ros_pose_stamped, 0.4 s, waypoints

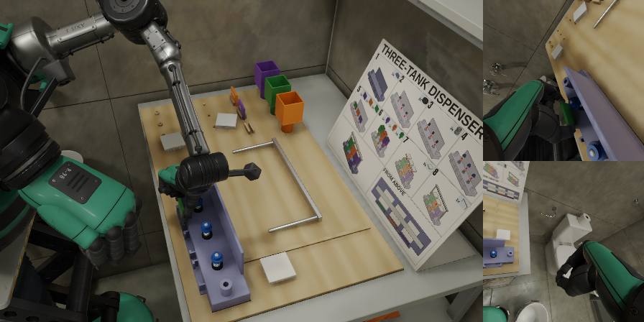R 312 -237 321, 0 1 -100, 90 -44 -1, 0, tips 15 37 123, 17 49 125, 7 44 68, -10 41 61, -22 40 55. L 372 49 59, -24 -4 -97, 19 -98 0, 29, tips 15 -17 124, 15 -77 125, 6 -45 62, -10 -43 56, -22 -42 50. Base. Camera 413 -546 729, 10 73 -68, 99 -14 0
right_pose: {position: {x: 0.3123, y: -0.2374, z: 0.3207}, orientation: {x: -0.847, y: -0.531, z: 0.000, w: 0.004}}
right_gripper: {position: 0.0000}
right_thumb: {thumb_x: 0.0153, thumb_y: 0.0371, thumb_z: 0.1232}
right_index: {index_x: 0.0173, index_y: 0.0487, index_z: 0.1247}
right_middle: {middle_x: 0.0067, middle_y: 0.0441, middle_z: 0.0684}
right_ring: {ring_x: -0.0098, ring_y: 0.0412, ring_z: 0.0608}
right_little: {little_x: -0.0216, little_y: 0.0401, little_z: 0.0550}
left_pose: {position: {x: 0.3716, y: 0.0488, z: 0.0591}, orientation: {x: 0.988, y: 0.095, z: -0.121, w: 0.010}}
left_gripper: {position: 0.0291}
left_thumb: {thumb_x: 0.0154, thumb_y: -0.0173, thumb_z: 0.1241}
left_index: {index_x: 0.0154, index_y: -0.0774, index_z: 0.1255}
left_middle: {middle_x: 0.0061, middle_y: -0.0453, middle_z: 0.0624}
left_ring: {ring_x: -0.0102, ring_y: -0.0427, ring_z: 0.0555}
left_little: {little_x: -0.0219, little_y: -0.0420, little_z: 0.0505}
base: {forward: 0.0000, left: 0.0000, turn_left: 0.000}

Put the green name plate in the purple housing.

right_pose: {position: {x: 0.3121, y: -0.2374, z: 0.3209}, orientation: {x: -0.847, y: -0.531, z: 0.000, w: 0.004}}
right_thumb: {thumb_x: 0.0154, thumb_y: 0.0391, thumb_z: 0.1218}
right_index: {index_x: 0.0173, index_y: 0.0507, index_z: 0.1247}
right_middle: {middle_x: 0.0067, middle_y: 0.0441, middle_z: 0.0687}
right_ring: {ring_x: -0.0099, ring_y: 0.0411, ring_z: 0.0612}
right_little: {little_x: -0.0214, little_y: 0.0398, little_z: 0.0553}
left_pose: {position: {x: 0.3718, y: 0.0490, z: 0.0504}, orientation: {x: 0.988, y: 0.095, z: -0.121, w: 0.010}}
left_gripper: {position: 0.0138}
left_thumb: {thumb_x: 0.0162, thumb_y: -0.0271, thumb_z: 0.1233}
left_index: {index_x: 0.0162, index_y: -0.0669, index_z: 0.1241}
left_middle: {middle_x: 0.0062, middle_y: -0.0449, middle_z: 0.0626}
left_ring: {ring_x: -0.0103, ring_y: -0.0429, ring_z: 0.0552}
left_little: {little_x: -0.0214, little_y: -0.0416, little_z: 0.0508}
base: {forward: 0.0001, left: 0.0000, turn_left: 0.000}
